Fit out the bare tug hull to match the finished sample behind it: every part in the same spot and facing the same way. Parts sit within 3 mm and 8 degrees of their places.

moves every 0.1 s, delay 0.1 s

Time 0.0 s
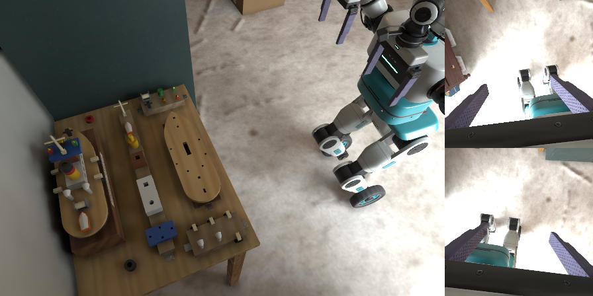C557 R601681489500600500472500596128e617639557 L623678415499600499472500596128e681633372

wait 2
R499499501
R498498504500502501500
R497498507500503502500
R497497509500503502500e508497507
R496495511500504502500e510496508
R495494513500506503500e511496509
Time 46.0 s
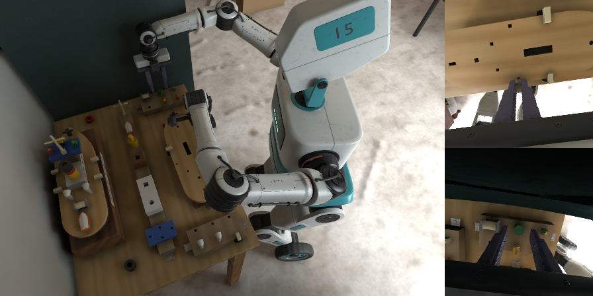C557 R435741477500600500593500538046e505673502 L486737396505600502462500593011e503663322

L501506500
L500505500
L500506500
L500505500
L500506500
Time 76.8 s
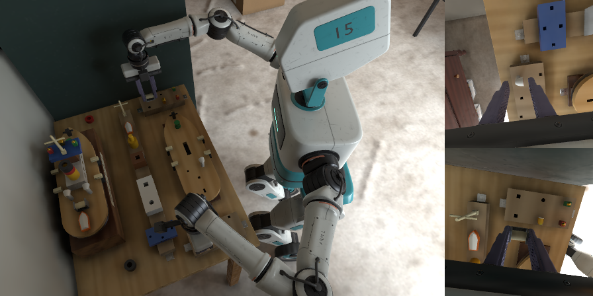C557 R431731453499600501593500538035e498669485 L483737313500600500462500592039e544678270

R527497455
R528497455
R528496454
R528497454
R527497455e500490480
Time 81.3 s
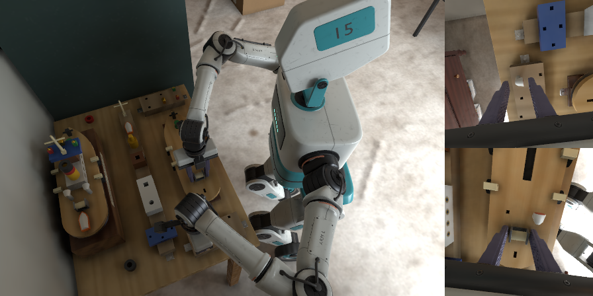C557 R480742372500600500593500538045e499663443 L483736313500600500462500592039e544678270

R500492500 L500508500
R500484500 L500516500
R500477502 L500520500
R499473507500500500490 L500519500
R498474519 L500513500
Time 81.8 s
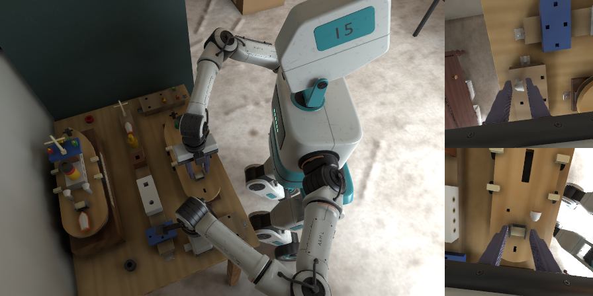C557 R481734372500600500593500538045e500660444 L483743313500600500462500593028e543680269

R497478532e504485531 L500506500500500501472
R496485543e503487540
R495491550e503492546
R495496553e504496548
R495498553
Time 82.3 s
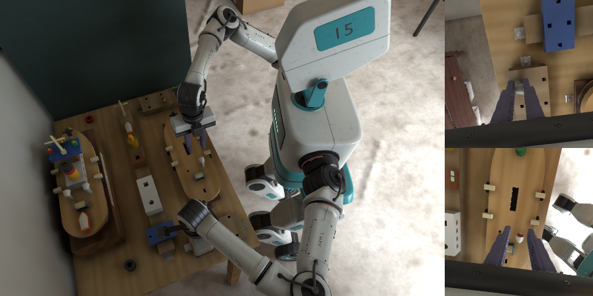C557 R479726390499600499593501538035e502654462 L483746313499600500462500593017e544682269

R495499552501499500500
R495499553
R495499553
R495499552e516505541
R495500552e518506539
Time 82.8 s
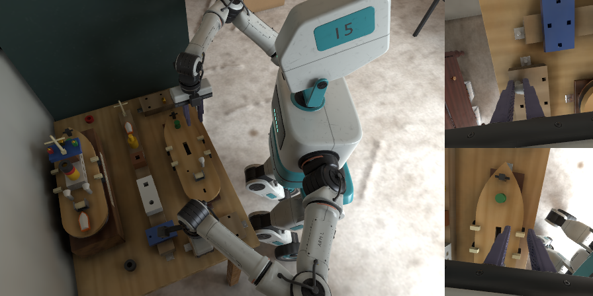C557 R476725422499600499592501539035e506656488 L483746313499600500462500593017e544682269

R495499553e519508538
R495499553e520510536
R496499553e520511532
R495499552e521512530
R495499551e521513527
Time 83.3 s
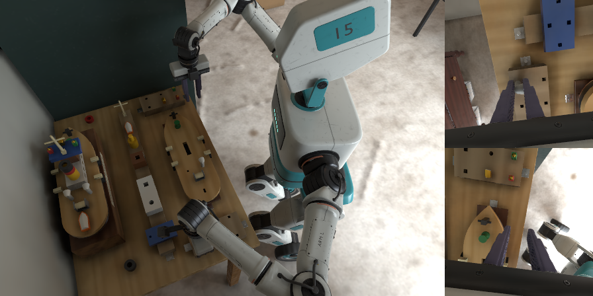C557 R473724451500600499592501539035e517661509 L483746313499600500462500593017e544682269

R495500550e520513524
R496502545e517512519
R497505533e512509513
R498507520
R499505510
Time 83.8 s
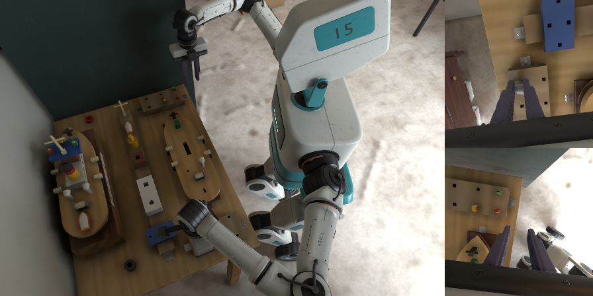C557 R471726473500600499592501539035e527667522 L483746313499600500462500593017e544682269

hold
hold
hold
hold
L500493500
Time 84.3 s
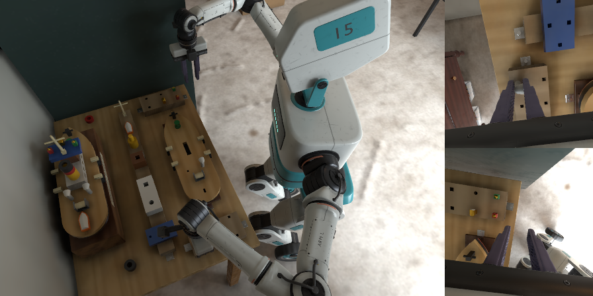C557 R471727475500600500592500539035e528668523 L483746313499600500462500593017e544682269

L500486501
L498483506
L496483513
L494485525e482484512
L492487535
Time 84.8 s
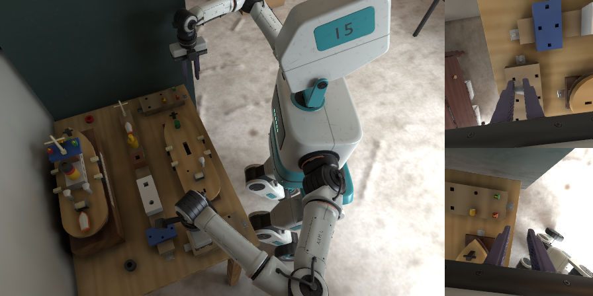C557 R470727475500600500592500539035e528668522 L482738317499600500462500592017e542679270

L490488543
L489490547
L489491548e469483528
L489490548e471483531
L489490548e472485533
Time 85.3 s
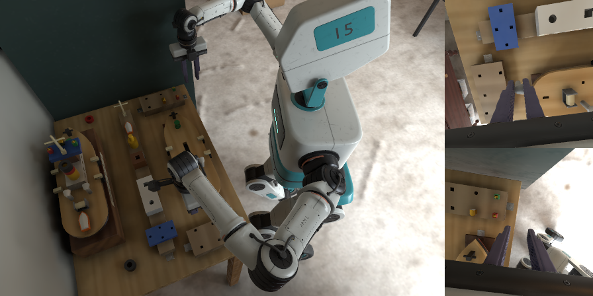C557 R470726475500600500592500539035e528668522 L477733339500600499462501592017e526669282

L488491548e473488535
L488491548e475489537
L489492548e477490539
L490496544e480493537
L491501538
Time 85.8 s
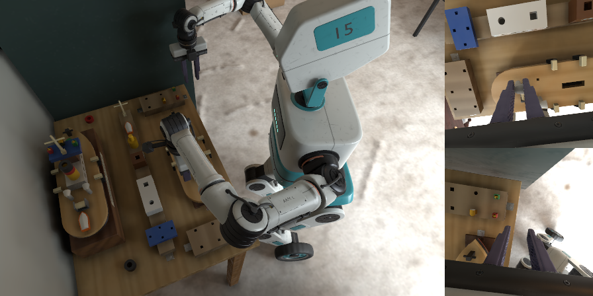C557 R470726475500600500592500539035e528668522 L470728368500600499462500593017e512662302

L494506526
L497509514
L498507505
L499503501
L500500500
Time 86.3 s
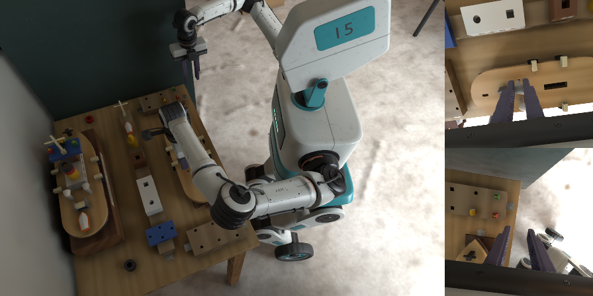C557 R470727475500600500592500539035e528668522 L468731378500600500462500592017e506663313

hold
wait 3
L502502501
L503505501
L503507501
L502509501500500499500
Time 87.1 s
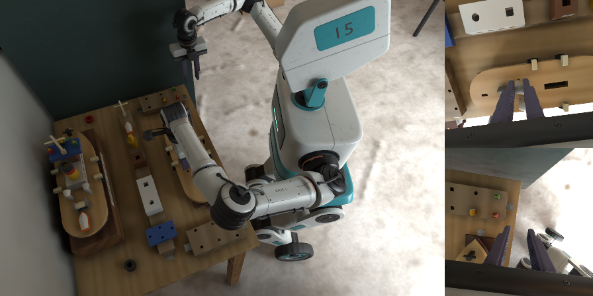C557 R471727475500600500592500539035e528668522 L469732378499600500462500593017e506663312

L501509501
L500508501
L500506500
L500505500
L500505500
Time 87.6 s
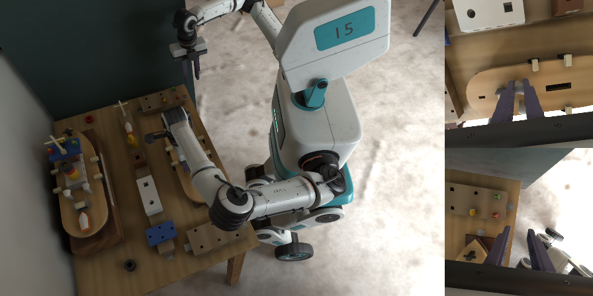C557 R470727475500600500592500539035e528668522 L469736378500600500462500593017e505665312

L500505500
hold
L500501500
hold
hold
L500502500
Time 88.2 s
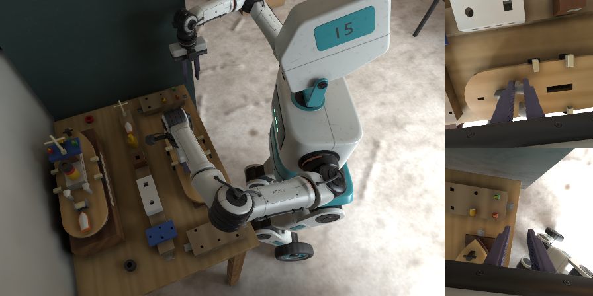C557 R470727475500600500592500539035e528668522 L469738378500600500462500593017e505666312

L500505500500500500510
hold
hold
hold
L500499500
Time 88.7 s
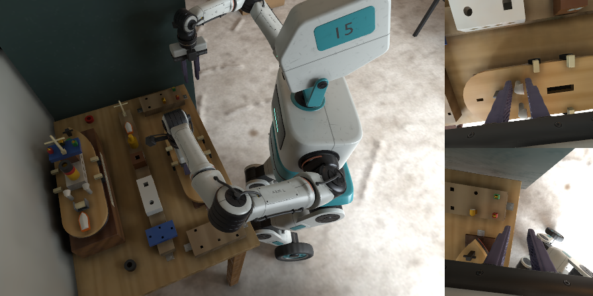C557 R470727475500600500592500539035e528668522 L469739378500600500462500593027e504666312

L500493500
L500485500
L499479500500497500500
L498478499500493500540e505487503
L495483496500488500540
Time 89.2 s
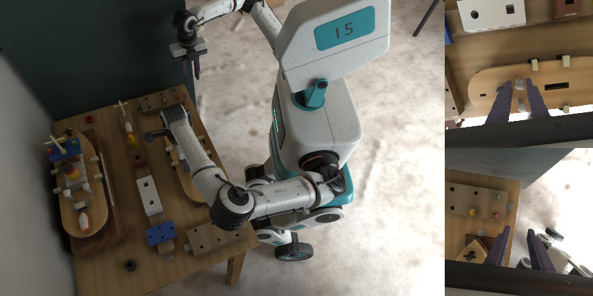C557 R470727475500600500592500539035e528668522 L469732378500600500459500591027e505664312

L490489493500484500540
L487495491499482500540
L486499490499482500540
L486502490500482500521
L486503490500481500500
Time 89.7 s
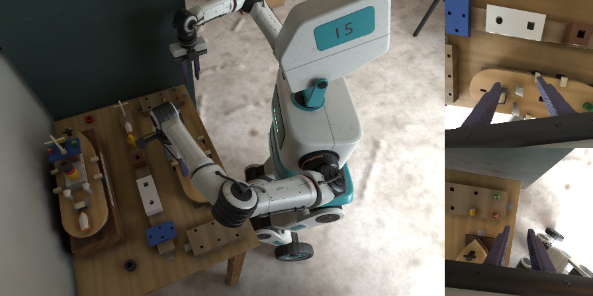C557 R470727475500600500592500539035e528668522 L463728374500600500433501575076e506661313

L486503490500481500500
L486504490500482501500
L486505490500482501500
L486505491499482500500
L486505491499482500500e499500504
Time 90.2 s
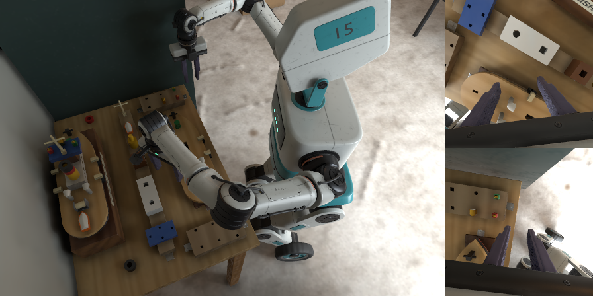C557 R471726475500600500592500539035e528668522 L455730368500600500412500547076e506662313

L487505491500482500500e499500503
L487505491500482500500e499501502
L487506491500482500500
L486506490500482501500
L486505490500482501500
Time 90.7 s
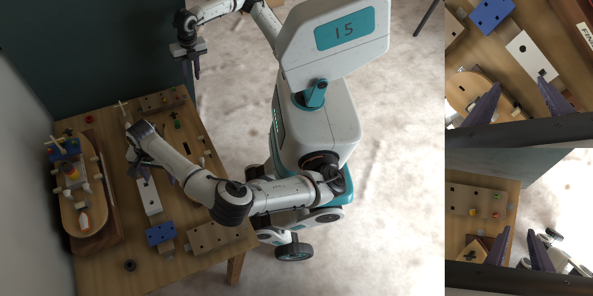C557 R470726475500600500592500539035e528668522 L449733364501600500402501517076e505663314

L487505491499482500500
L487507491499482500500
L487507491500482500500
L487507491500482500500
L489509493500483501500
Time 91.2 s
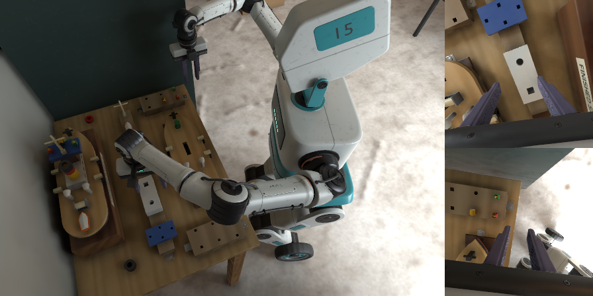C557 R470727475500600500592500539035e528668522 L441736358501600500402501479076e503666316

L492510494499485501500
L495506496500491500500
L498502499500497500500
hold
hold
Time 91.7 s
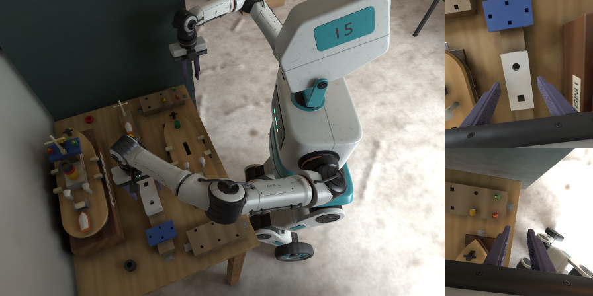C557 R470727475500600500592500539035e528668522 L438740356501600500408501462076e502668317

hold
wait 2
L500507500500500500488
L500514500
L500518500
L500517500
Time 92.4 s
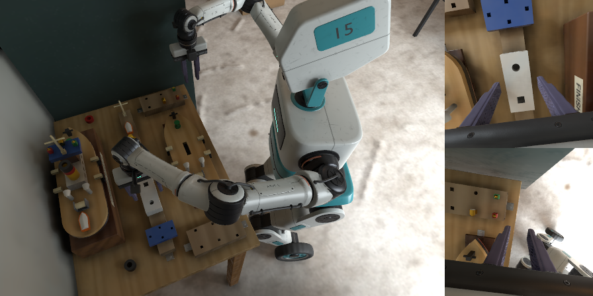C557 R470727475500600500592500539035e528668522 L438742356500600500408500462076e501669317

L500512500
L500506499
L500502500
hold
hold
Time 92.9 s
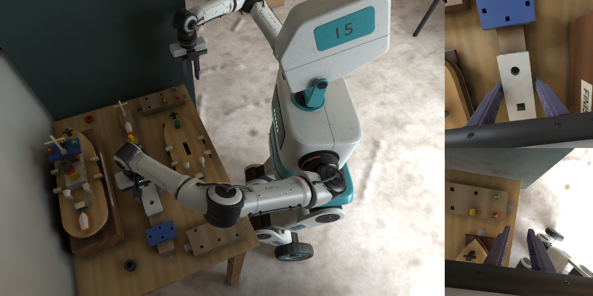C557 R470727475500600500592500539035e528668522 L438748356500600500408500462064e501672317

L500500500500500500460
L500500500500500500460
L500500500500500500460
hold
L500500500500500500460
L500500500500500500490
L500500500500500500490
L500500500500500500490
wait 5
L500492500
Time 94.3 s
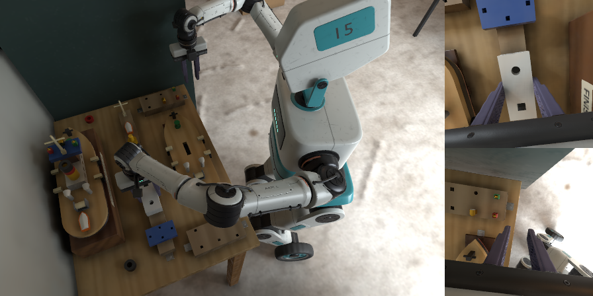C557 R470727475500600500592500539035e528668522 L438748356500600500408500462054e501672317

L501483501
L504475507
L509473514e505483506
L516472525e506480508
L523474535e505481510
